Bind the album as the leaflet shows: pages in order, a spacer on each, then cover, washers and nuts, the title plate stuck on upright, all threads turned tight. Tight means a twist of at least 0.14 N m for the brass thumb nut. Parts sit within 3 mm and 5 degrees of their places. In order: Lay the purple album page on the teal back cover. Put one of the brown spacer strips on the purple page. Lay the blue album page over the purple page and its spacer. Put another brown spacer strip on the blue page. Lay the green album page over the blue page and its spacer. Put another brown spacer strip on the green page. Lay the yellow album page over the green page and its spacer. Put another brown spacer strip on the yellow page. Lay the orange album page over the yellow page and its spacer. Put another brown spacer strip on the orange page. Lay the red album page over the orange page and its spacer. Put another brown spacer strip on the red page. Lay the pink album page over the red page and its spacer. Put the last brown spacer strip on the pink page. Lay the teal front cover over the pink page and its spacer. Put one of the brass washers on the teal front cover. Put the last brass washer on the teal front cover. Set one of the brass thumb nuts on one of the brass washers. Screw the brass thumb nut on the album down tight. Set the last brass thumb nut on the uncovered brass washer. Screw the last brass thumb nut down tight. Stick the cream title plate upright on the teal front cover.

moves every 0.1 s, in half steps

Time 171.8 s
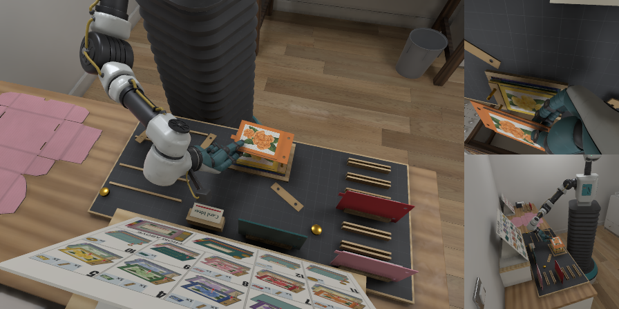C558 R503659353578501562496600504001t516540625i524556625m507556626r490543556l478542551e425617393

R501504503498498499500
R501510503
R501518503496496500500
R501520503494496500500
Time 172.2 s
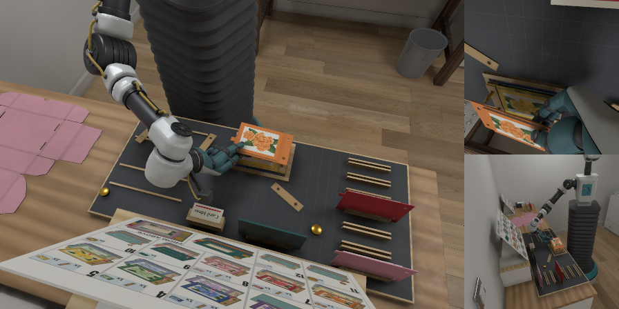C558 R503662354577502564496600502001t516540625i524556625m507556626r490543556l478542551e427618393

R501516503
R501512503
R501508503497500501500
R499508502
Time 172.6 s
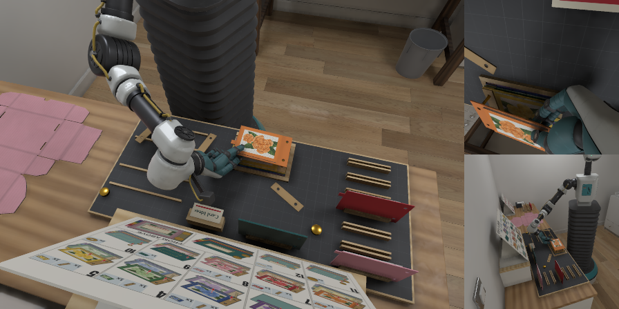C558 R503665354576503565496600500001t516540625i524556625m507556626r490543556l478542551e429619394

R499506502
R499506502m499495497
R501502503
hold
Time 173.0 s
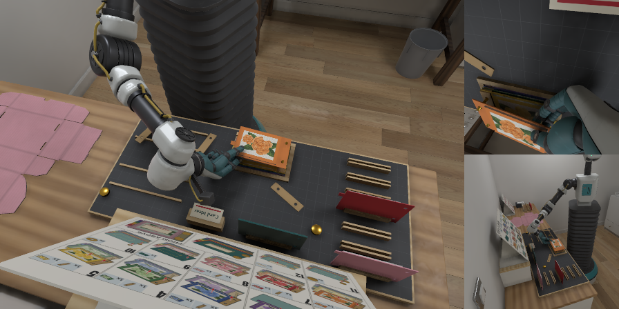C558 R503666354576504564495600500000t516539625i524555625m506554625r490543556l478542551e429620394

Rm500498499
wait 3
R501498503
R503498503
R503498503498500499500
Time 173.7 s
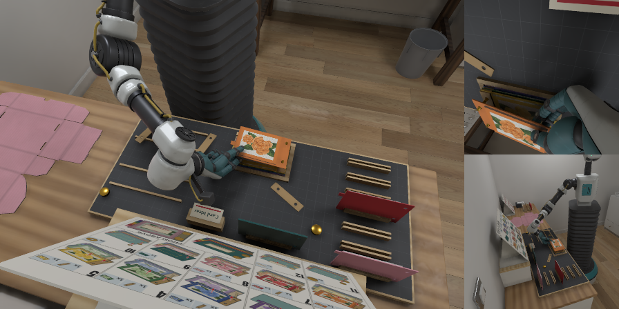C558 R503666354576504564495600500001t516539625i524555625m506555625r490543556l478542551e429620394

R503500503493500502500
R503502503492500504500
hold
R503500503498500499500
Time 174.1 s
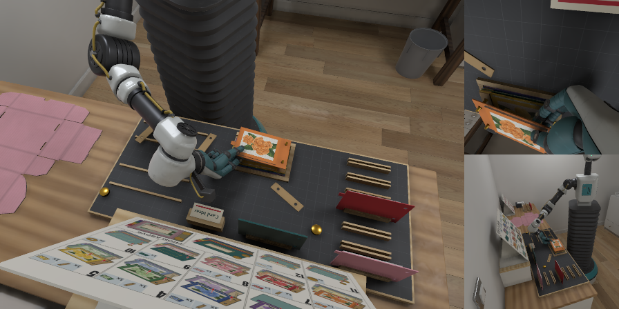C558 R503666354576508564493600496000t516539625i524555625m506554625r490543556l478542551e428620395

hold
hold
hold
hold
R504500501500498500500t500511497
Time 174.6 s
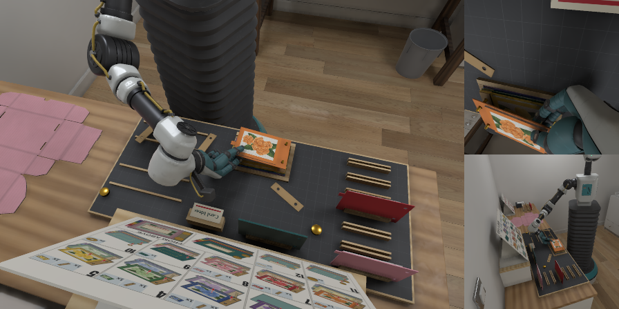C558 R503666354576508564494600495000t516539625i524555625m506554625r490543556l478542551e428620395

R504500501499498504500
R504500501497498507500
R504500501496500509500
R504500501497500507500
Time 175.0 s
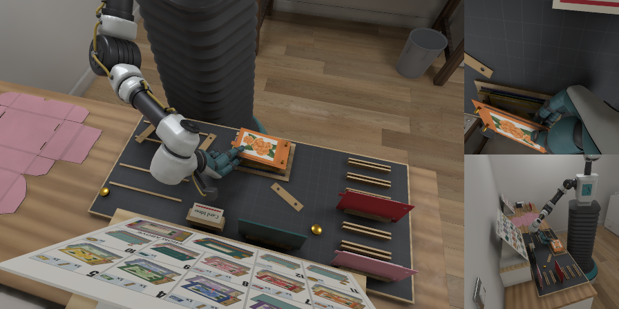C558 R503667354575511565490599494001t516539625i524555625m506554625r490543556l478542551e429620395

R504500501498500506500
hold
hold
hold
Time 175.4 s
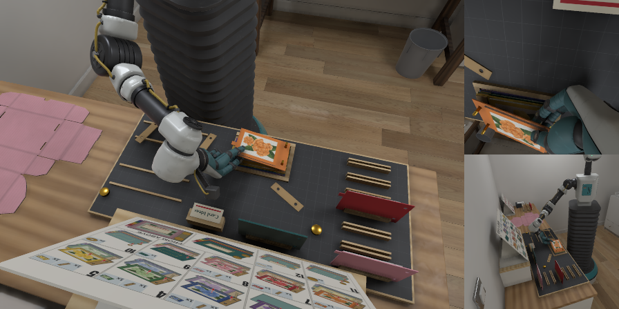C558 R503667354575515564486599493001t516539625i524555625m506554625r490543556l478542551e429621395

R504500501496500505500t500506498i499497499m500499499
R503498503489498511500t499500500i500499500m500501500
R502498505482498519500t500498500i500502500m500502500
R500498506478500526500t500496500i500504500m500505500
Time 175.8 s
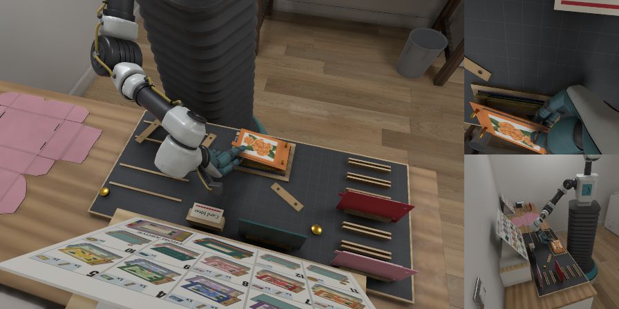C558 R503667354573524564480597487003t515537625i524556626m506555625r490543556l478542551e429621396

R497498507477500528500t500493499i500507500m500507500r500499502l500499501
R493498508478500526500i500505500m500508500r501497504l501497503
R485498511481500523500t500497499i500501500m500508501r500499505l500499504
R478498513485500518500t500501500m500506501r500499503l501499503
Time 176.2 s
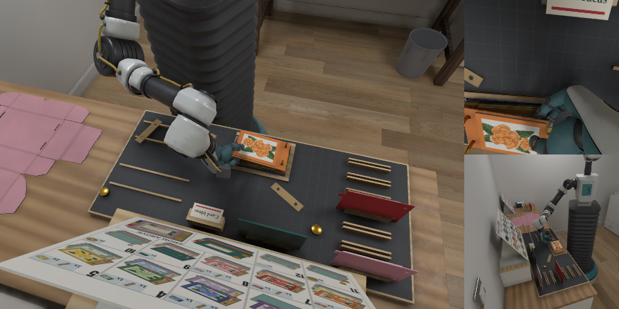C558 R501668355567545559463589473016t515531624i524562625m506562625r490541560l478540553e428624400

R472496513489500511500i500499500m500502501r500500502l501499506
R468492511493500508500m500498500r500500502
R467480507496500505500m500497500r500500502
R469468503497500503500m500497500r500500502
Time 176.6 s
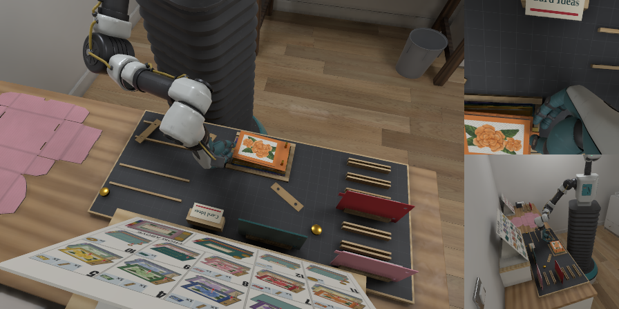C558 R496668357564552556458585469014t515533625i524561626m506563625r490541562l479539559e421622401

R477462500r500500502
R483464500r500500502
R491476501r500500502
R497488501
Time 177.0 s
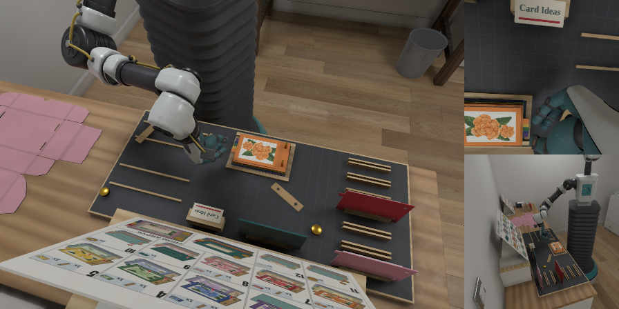C558 R491661356564554555457584468013t515533625i524561626m506561626r490541565l479539559e414615398

Rr500499501
hold
hold
R499498502496492500500t500497500i500503500m500503500
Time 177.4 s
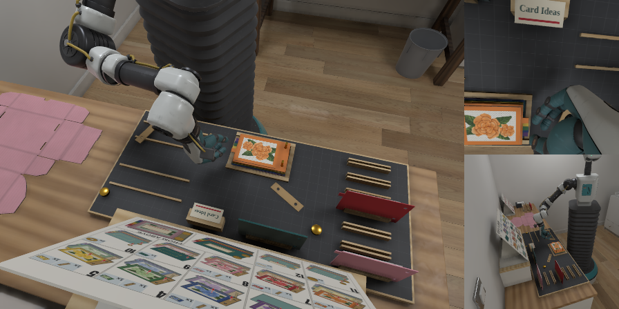C558 R491661356564553555457585468013t515533625i524561626m506561626r490540566l479539559e414615397

R499498504489484500500
R495500507483476500500
R493500508479472499500
R493500508477468498500
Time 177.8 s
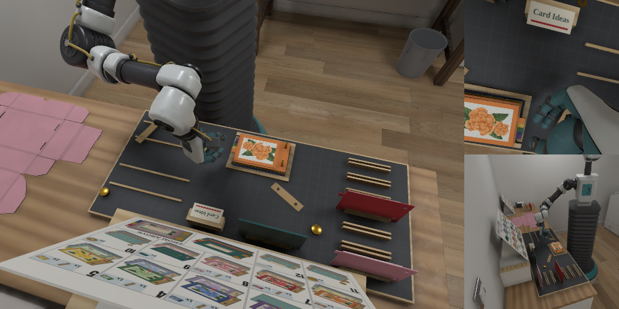C558 R490662357555560559464580452019t515530625i524564626m506564626r490540566l479539559e413616399

R493500508477466500500
R494502511477466500500
R495500509477466500500
R495500509477466500500
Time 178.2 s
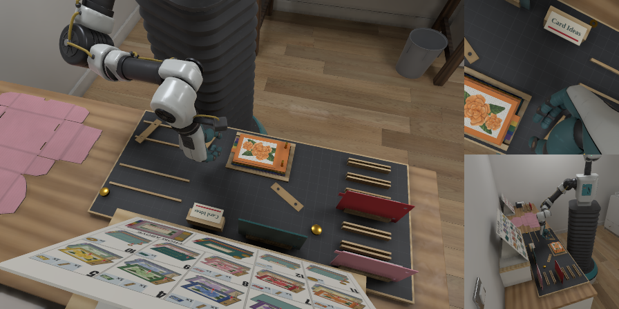C558 R488663359541569560478571433019t515530625i524564626m506564626r490540566l479539559e412617401

R495500509475466499500
R494500511475466499500
R494502511477466500500
R495502509477466500500
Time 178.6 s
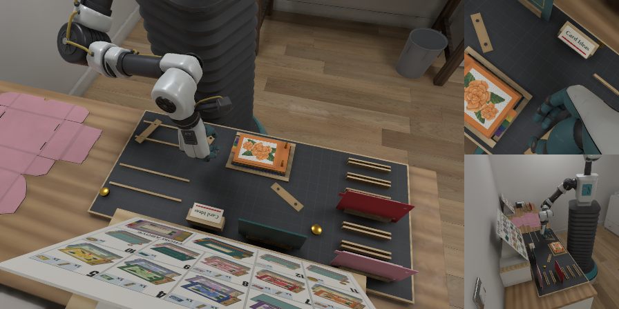C558 R486664360528578556495559419019t515530625i524564626m506564626r490540566l479539559e409618404

R495502509477466500500
R495500509477466500500
R496500511477466500500
R496502511476466502500
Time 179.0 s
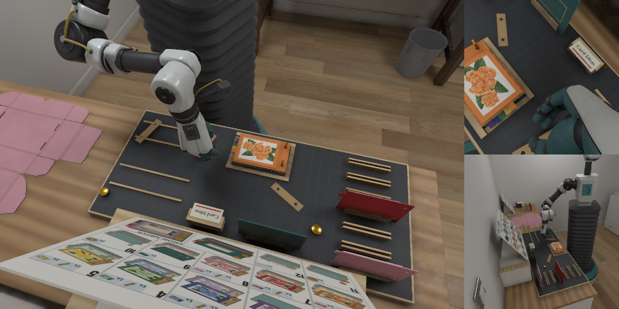C558 R484665361516587547515545412019t515530625i524564626m506564626r490540566l479539559e406618407

R496502511476468502500
R496502511477468500500
R496500511477466500500
R496502511476466502500
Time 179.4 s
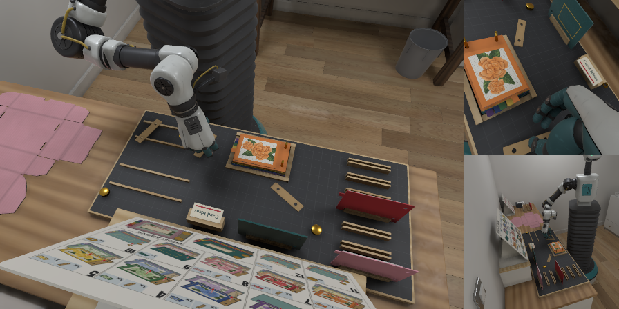C558 R482666363507593537532533411019t515530625i524564626m506564626r490540566l479539559e403618411

R496502511476466502500
R497502514476466502500
R498502512477466500500
R498502512477466500500
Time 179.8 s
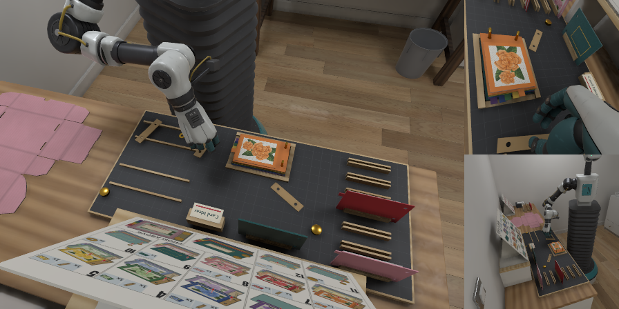C558 R481667364499598521554518418019t515530625i524564626m506564626r490540566l479539559e399618416

R496504511476466502500
R495504513476466502500
R495504513478468502500
R496504511478468502500
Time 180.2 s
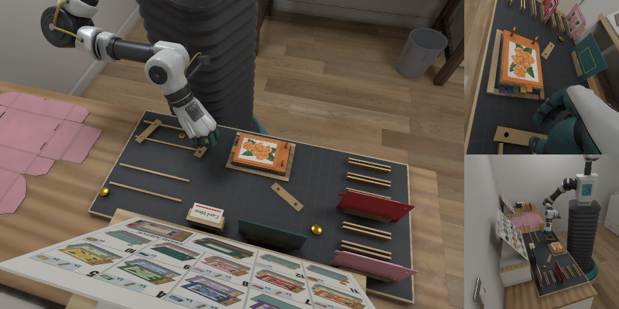C558 R479668366494600504571507430019t515530625i524564626m506564626r490540566l479539559e395616420

R498504512478468502500
R498504510480472501500
R499502508485480501500
R500500504491488501500
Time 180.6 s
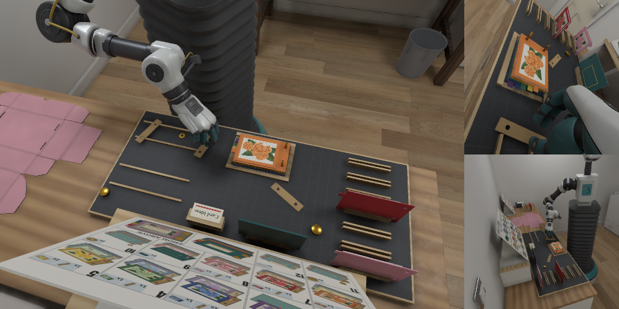C558 R478668367494599491582500443019t515530625i524564626m506564626r490540566l479539559e392614423

hold
hold
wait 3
R504498500
hold
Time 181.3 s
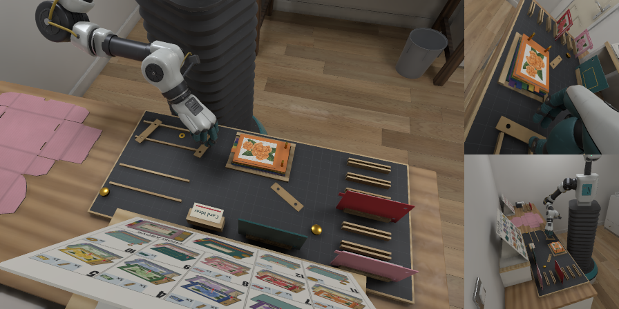C558 R478669367494599490583499444019t515530625i524564626m506564626r490540566l479539559e391614424

hold
R504498500
hold
hold
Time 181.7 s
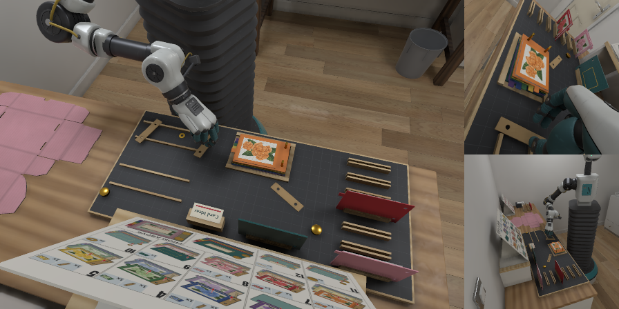C558 R479668367494599490583499444019t515530625i524564626m506564626r490540566l479539559e392615424

R502510501
R501520498
R501530498
R501530498
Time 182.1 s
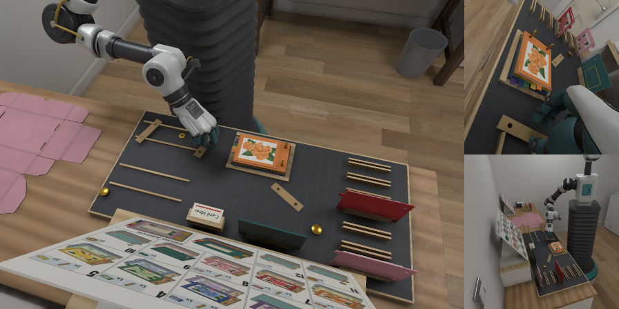C558 R478672366494599490583499444019t515530625i524564626m506564626r490540566l479539559e393618427

R503524499
R503514499
R503506499
R502502501
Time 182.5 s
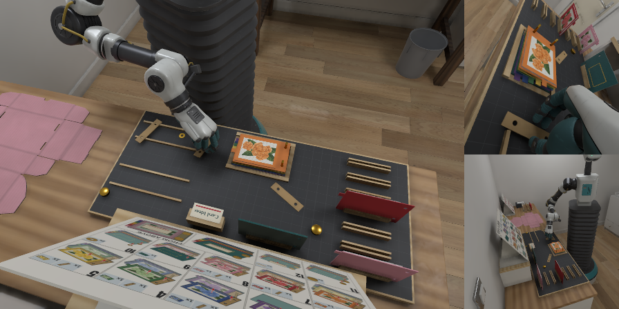C558 R478676366494599490583499444019t515530625i524564626m506564626r490540566l479539559e396620429

R502500501
Rt500506500i500494500m500494500
Rt500502500
Ri500494500m500494500
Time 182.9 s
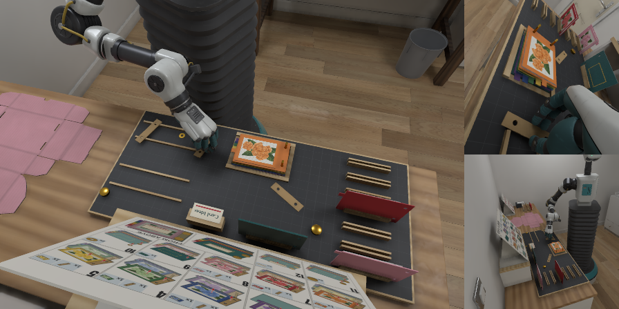C558 R478676366494599490583499444014t515531625i524559626m506560626r490540566l479539559e396620429

Ri500494499m500500499
Rt500506498i499498499m500497498
Rt501511497i499497498m500495497r500501498l500501498
Rm500495498r500500497l501500497
Rr500500497l501500497
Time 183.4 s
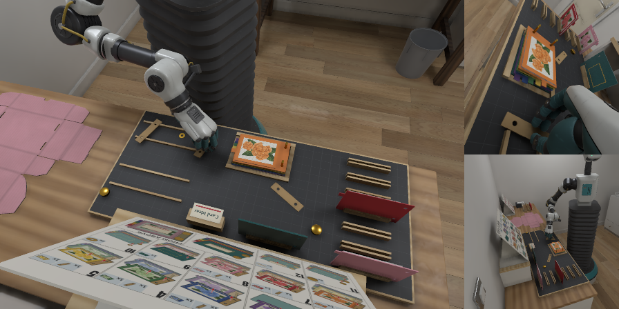C558 R478675366494599490583499444007t515535624i523556624m506559625r490540564l479539558e396620429

Rr500500497l500500498
Rr500500497l500500498
Rr500500497l500500498
hold
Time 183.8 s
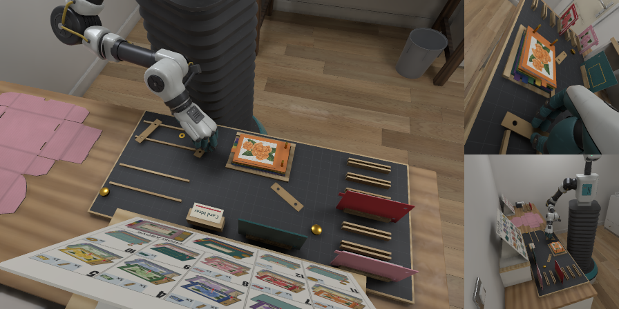C558 R478675366494599490583499444007t515535624i523555624m506559625r490540560l479539554e395620429

R502496501r500501498l500501498
R503488499
R514472497503498499500
R528458493501496496500r499501499l500501499
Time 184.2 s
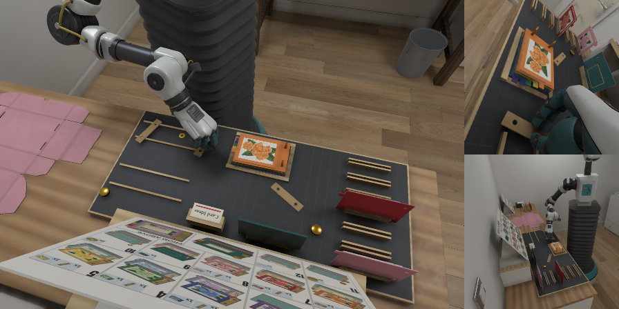C558 R479672366494599491583499444007t515535624i524556624m506559625r490541559l479540553e395619427

R554448488502492494500
R575448481504490495500
R596454476506490496500
R606462473505490498500
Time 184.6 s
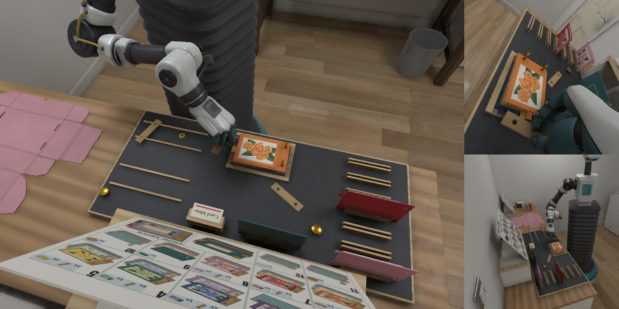C558 R494664362498600493586498449006t516536624i523555624m506559625r490542558l478541552e406626423

R613472472505490498500
R613476472505488498500
R613480472506488496500
R610480473506488496500
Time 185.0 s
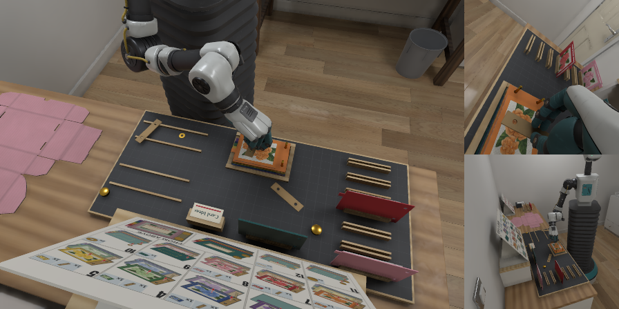C558 R513660357500600496589498455006t516536624i523555624m506559625r490542558l478541552e437637421

R603488475504490495500
R593496479503490497500
R570506485
R543508493500496500500
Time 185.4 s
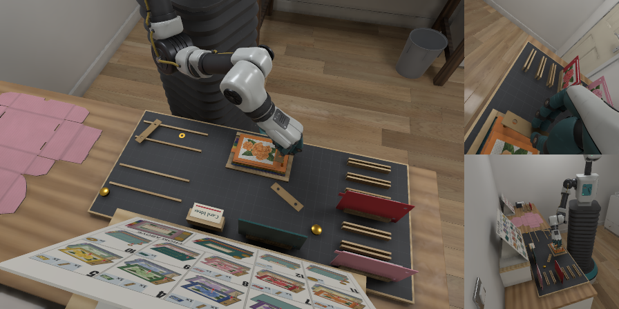C558 R532660352502600500592498461006t516536624i523555624m506559625r490542558l478541552e459636418

R518506496
hold
R499496502499500497500
hold
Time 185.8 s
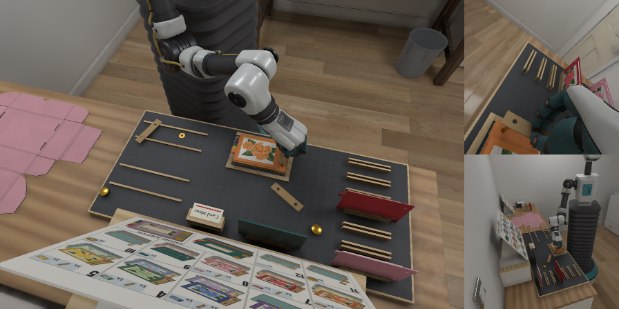C558 R533661352503600499592497462006t516536624i523555624m506559625r490542558l478541552e461636418

hold
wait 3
R497496503
hold
hold
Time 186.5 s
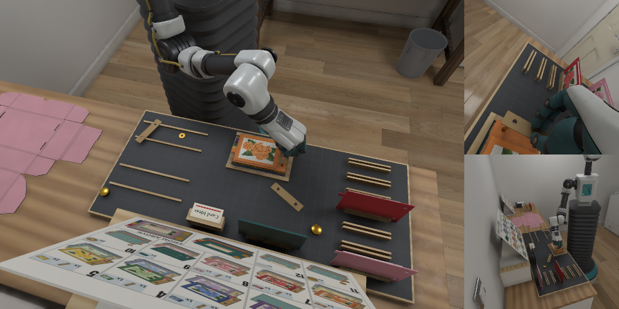C558 R533661352503600499592497462006t516536624i523555624m506559625r490542558l478541552e460636418

hold
R501500503500498500500
R501504503501494498500
R499508502503492497500
R499510504503492497500
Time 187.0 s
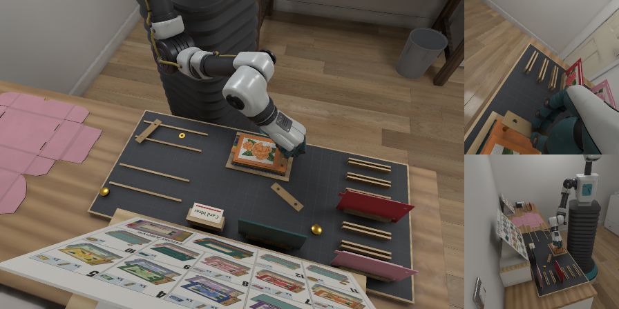C558 R533662352504600500594496465006t516536624i523555624m506559625r490542558l478541552e459636417

R499508504503494499500
R501508503
R501506503
R501506503
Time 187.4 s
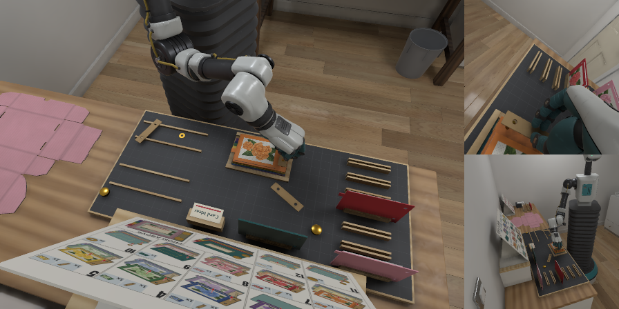C558 R533664352505600502594496467006t516536624i523555624m506559625r490542558l478541552e459636417

R499504502
R499504502
hold
hold
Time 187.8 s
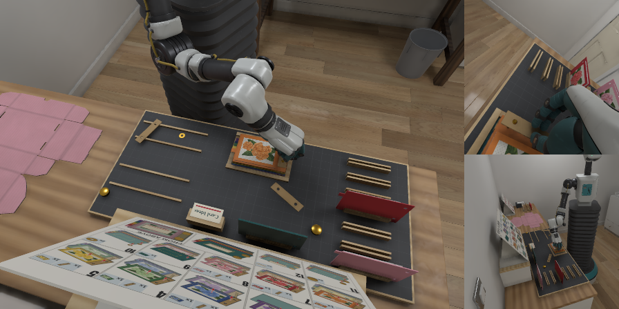C558 R533665352505600502594496467006t516536624i523555624m506559625r490542558l478541552e458636417

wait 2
R501498503
R501502503
R501506503
R501508503498500499500
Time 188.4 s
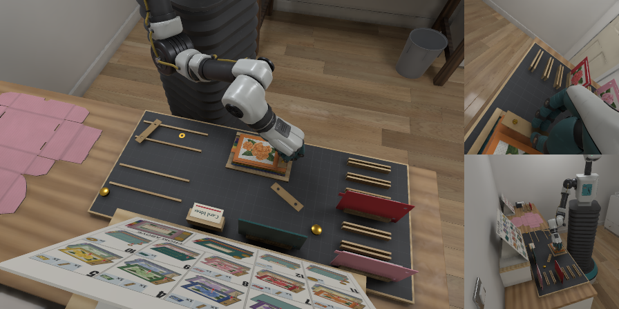C558 R533666352505600502594496467006t516536624i523555624m506559625r490542558l478541552e459636417

R500506504
R499504504
hold
hold
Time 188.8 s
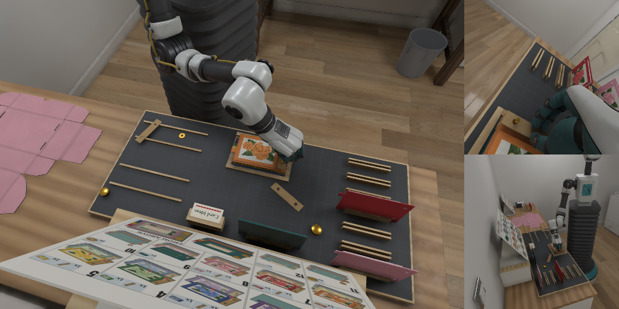C558 R533667352505600501594496467006t516536624i523555624m506559625r490542558l478541552e458636418

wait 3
R502500501
R500504500
R499508502
R499508502501500503500
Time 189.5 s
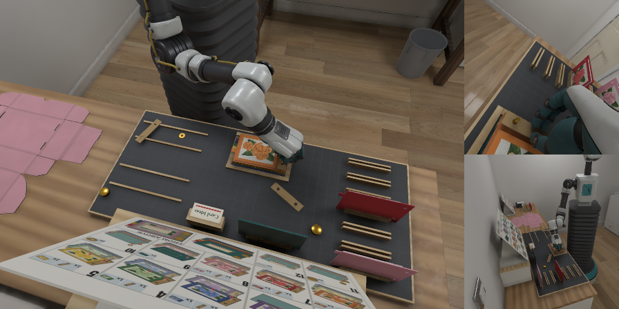C558 R533669352505600501594496467006t516536624i523555624m506559625r490542558l478541552e458636418

R501506503
hold
hold
hold
Rt500505499r500501499
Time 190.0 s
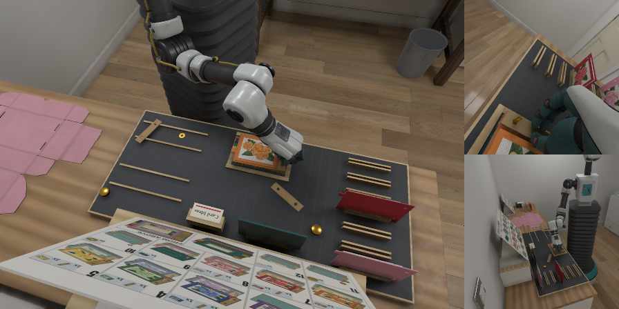C558 R533670352504600502594497467006t516536624i523555624m506559625r490542558l478541552e459636418

Rt500502499i500502501m500498499r500500501l500500501
Rt500497500i500506501m500502499r500500502l500500503
Rt499493501i500509501m500505500r500498507l501498506
Rm500506501r500500504
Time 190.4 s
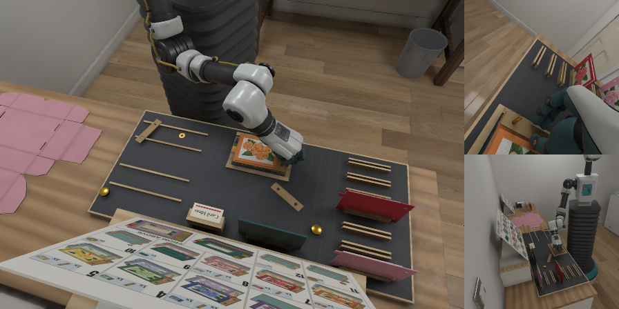C558 R533670352504600502594497467015t515532624i523562625m506562625r490541562l479540557e459636418

Rm500504501r500500504
Rt500498500r500500502l500500502
hold
Rr500500501
R499492502r500500501
R499486502
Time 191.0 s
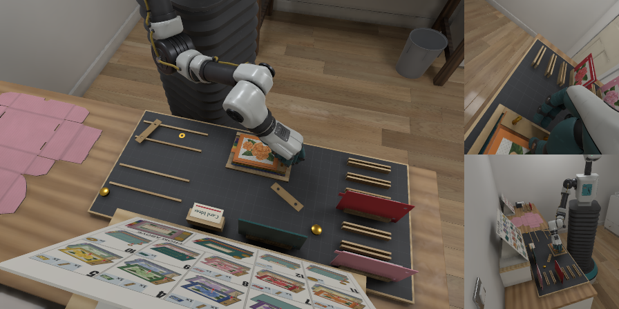C558 R533670352504600502594497467021t515529624i523564625m506565626r490541565l478539559e459636418

R499474502
R501466503
R501462503
R501466503
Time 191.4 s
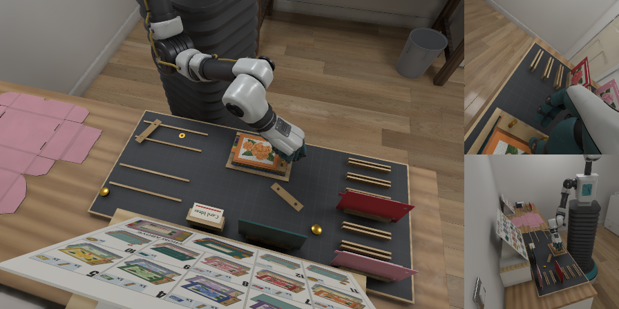C558 R533664352504600501594497467021t515529624i523564625m506565626r490541566l478539560e459636417

R499476502
hold
hold
hold
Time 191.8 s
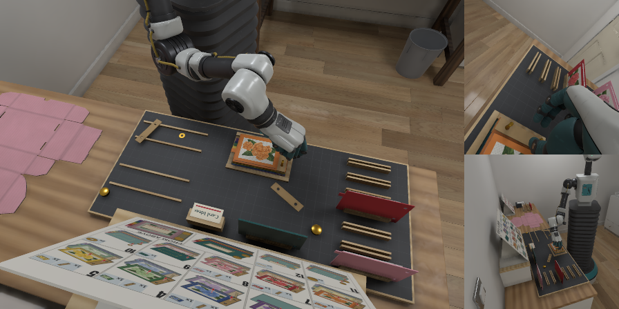C558 R533662352504600502594497467021t515529624i523564625m506565626r490541566l478539560e459635416

R505492498501508496500t500501500m500499500
R509486493504516495500t501506499i500498500m500497499r500500499l500500499
R514480486507528492500t500501500i500501500m500499500r500499500l501500500
R518476481508534490500i500499500
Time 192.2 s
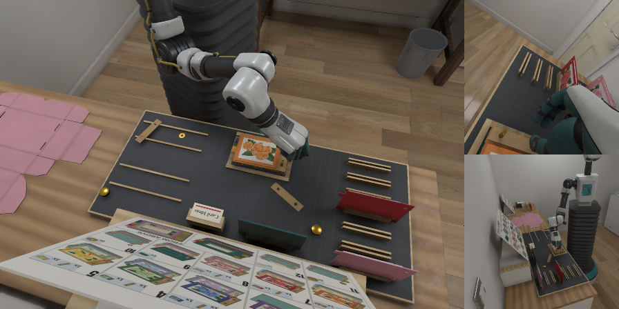C558 R535660350508600504589494455017t515532624i523564625m506563625r490540566l479539559e460635416

R520474480508538490500r500500501
R523474479509540488500
R524474477507540488500
R522476474507540488500
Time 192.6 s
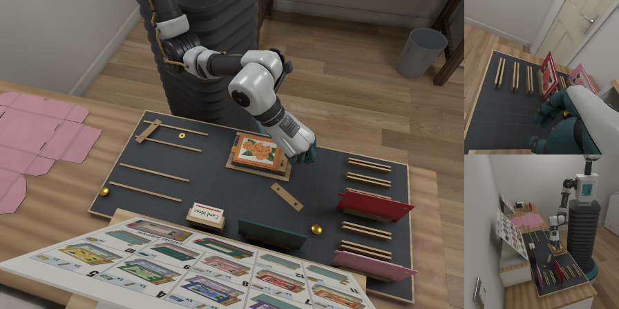C558 R539656345516598506576492436018t515530624i523563625m506564626r490540566l479539560e464635416

R525478473507540488500
R525482473507540486500
R525486473506540485500
R525488473506540485500
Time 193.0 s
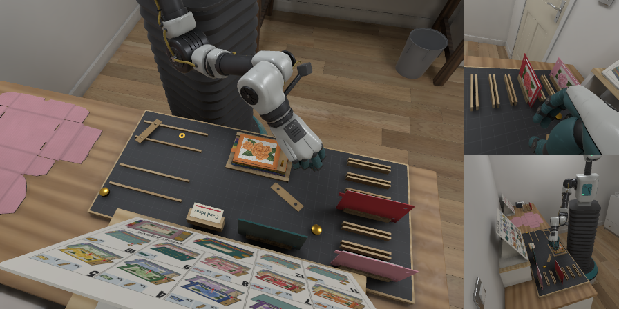C558 R544653340527596506555489417018t515530624i523563625m506564626r490540566l479539560e470633417

R528488472506540485500
R526488471506540485500
R526486471504540484500
R525486473504540482500
